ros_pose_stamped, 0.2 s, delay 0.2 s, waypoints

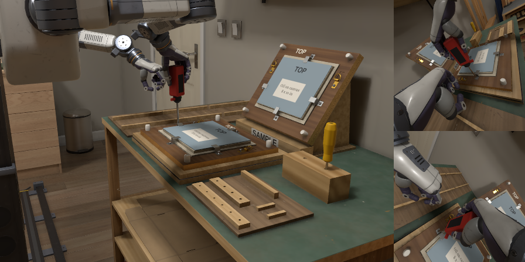R 499 160 218, 3 -8 -100, 91 42 -1, 35, tips 14 21 124, 19 72 125, 3 72 125, -13 71 121, -27 68 110. L 470 270 161, 9 -24 -97, -63 74 -24, 5, tips 17 -33 106, 18 -61 108, 6 -43 74, -9 -40 65, -22 -39 59. Base. Camera -81 -1177 493, 43 85 -30, 89 -45 0
right_pose: {position: {x: 0.4992, y: 0.1597, z: 0.2182}, orientation: {x: 0.539, y: 0.841, z: -0.025, w: 0.032}}
right_gripper: {position: 0.0354}
right_thumb: {thumb_x: 0.0136, thumb_y: 0.0213, thumb_z: 0.1244}
right_index: {index_x: 0.0190, index_y: 0.0716, index_z: 0.1251}
right_middle: {middle_x: 0.0029, middle_y: 0.0717, middle_z: 0.1251}
right_ring: {ring_x: -0.0128, ring_y: 0.0711, ring_z: 0.1213}
right_little: {little_x: -0.0274, little_y: 0.0683, little_z: 0.1096}
left_pose: {position: {x: 0.4697, y: 0.2700, z: 0.1610}, orientation: {x: -0.339, y: 0.932, z: -0.127, w: 0.004}}
left_gripper: {position: 0.0046}
left_thumb: {thumb_x: 0.0171, thumb_y: -0.0326, thumb_z: 0.1063}
left_index: {index_x: 0.0179, index_y: -0.0613, index_z: 0.1081}
left_middle: {middle_x: 0.0061, middle_y: -0.0432, middle_z: 0.0737}
left_ring: {ring_x: -0.0095, ring_y: -0.0402, ring_z: 0.0654}
left_little: {little_x: -0.0217, little_y: -0.0393, little_z: 0.0592}
base: {forward: 0.0000, left: 0.0000, turn_left: 0.000}

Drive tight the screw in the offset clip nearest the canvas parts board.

right_pose: {position: {x: 0.4998, y: 0.1584, z: 0.2188}, orientation: {x: 0.537, y: 0.843, z: -0.023, w: 0.026}}
right_gripper: {position: 0.0202}
right_thumb: {thumb_x: 0.0147, thumb_y: 0.0683, thumb_z: 0.1035}
right_index: {index_x: 0.0198, index_y: 0.0454, index_z: 0.1162}
right_middle: {middle_x: 0.0035, middle_y: 0.0592, middle_z: 0.1215}
right_ring: {ring_x: -0.0121, ring_y: 0.0619, ring_z: 0.1190}
right_little: {little_x: -0.0273, little_y: 0.0682, little_z: 0.1096}
left_pose: {position: {x: 0.4693, y: 0.2697, z: 0.1607}, orientation: {x: -0.343, y: 0.931, z: -0.128, w: 0.005}}
left_gripper: {position: 0.0047}
left_thumb: {thumb_x: 0.0171, thumb_y: -0.0326, thumb_z: 0.1055}
left_index: {index_x: 0.0179, index_y: -0.0606, index_z: 0.1081}
left_middle: {middle_x: 0.0059, middle_y: -0.0432, middle_z: 0.0728}
left_ring: {ring_x: -0.0095, ring_y: -0.0402, ring_z: 0.0655}
left_little: {little_x: -0.0212, little_y: -0.0394, little_z: 0.0587}
base: {forward: 0.0000, left: -0.0004, turn_left: 0.000}
